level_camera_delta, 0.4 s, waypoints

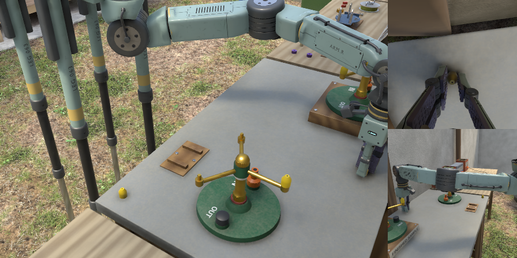R 400 589 667, 0 100 0, -65 0 -76, 16. Base. Camera 612, 0 58 81, 100 0 0

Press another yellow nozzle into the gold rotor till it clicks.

R500495500500499500484 B500500500
